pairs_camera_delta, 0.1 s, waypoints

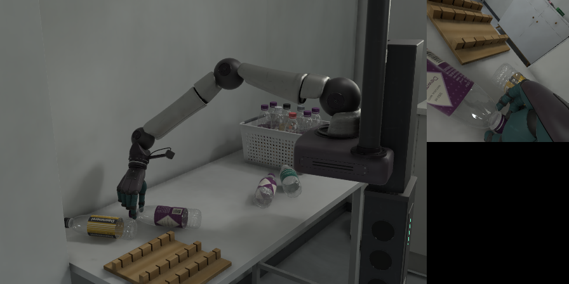R -239 220 1588, 2 96 29, -26 28 -92, 22, tips 15 21 124, 15 73 125, 6 43 74, -9 40 66, -21 39 59. Base. Camera 1453, -2 -96 -29

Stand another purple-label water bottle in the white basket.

position x=+0 y=+0 z=+0 rotation rx=+0.0 ry=-0.4 rz=-0.2 grip=-11 thumb thumb_x=+0 thumb_y=+7 thumb_z=+0 index index_x=+0 index_y=-9 index_z=+0 middle middle_x=+0 middle_y=+0 middle_z=+0 ring ring_x=+0 ring_y=+0 ring_z=+0 little little_x=+0 little_y=+0 little_z=+0 | base forward=-1 left=+0 turn_left=+0.0
